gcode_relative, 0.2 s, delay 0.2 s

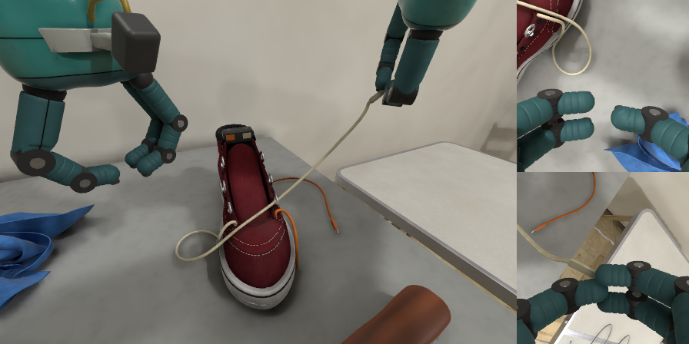R 435 -227 1008, 44 -24 -86, 71 -49 50, 0, tips 0 -5 129, 12 3 130, -12 2 130. L 408 66 947, 6 1 -100, -63 78 -3, 12, tips 0 15 130, 12 -14 130, -12 -14 130. Base. Head -12 30. Camera 197 -19 1061, 85 -18 -50, -21 -98 0

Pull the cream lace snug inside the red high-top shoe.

T1 G91 G1 X-0.3 Y-0.4 Z0.4
T1 M100 (thumb) 0.0 -1.0 0.3
T1 M100 (middle) 0.0 0.7 0.9
T2 G91 G1 X0.3 Y-28.8 Z-14.1 A0.2 B0.3 C-8.8 S11.9
